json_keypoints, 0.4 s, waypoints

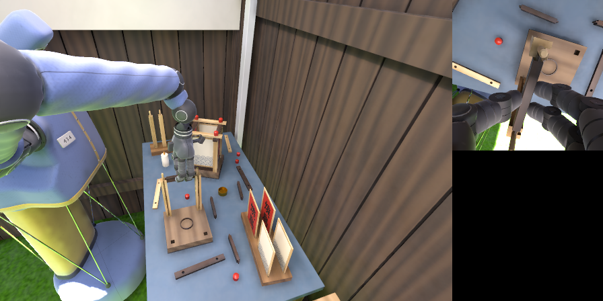R 598 -147 1037, -11 -4 -99, 49 -87 -2, 8, tips 0 -18 176, 15 16 177, -15 9 178. Base. Camera 735 -776 1626, 4 80 -60, 100 -1 5
{"arm": {"points": [610.5, -142.9, 1156.4, 590.8, -135.0, 1037.5, 604.6, -159.6, 1036.9], "thumb": [0.0, -17.9, 176.0], "index": [15.2, 16.2, 177.4], "middle": [-15.2, 9.3, 177.7]}, "base": [0.0, 0.0, 0.000]}

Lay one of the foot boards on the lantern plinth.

{"arm": {"points": [599.5, -122.8, 1011.7, 591.9, -136.2, 892.3, 601.9, -153.2, 895.3], "thumb": [0.0, -9.8, 173.1], "index": [15.2, 10.8, 175.5], "middle": [-15.2, 1.2, 174.5]}}
